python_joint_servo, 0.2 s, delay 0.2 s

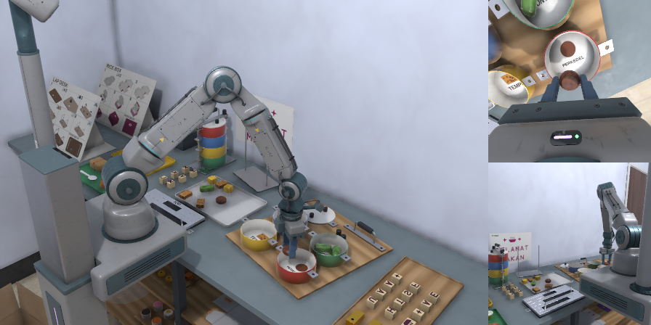R joints 25 44 -24 111 33 31 -42, 402 -329 100, 1 0 -100, -50 -86 -1, 41. Torso joints 607. Base. Camera -634 -1107 1091, 64 60 -47, 69 -73 1
arm.servo_j([0.441, 0.769, -0.414, 1.941, 0.579, 0.549, -0.727])
arm.gripper.move(0.041)
torso.move(0.607)
base.move(0.000, 0.000, 0.000)

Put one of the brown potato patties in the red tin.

arm.servo_j([0.469, 0.793, -0.401, 1.929, 0.586, 0.533, -0.748])
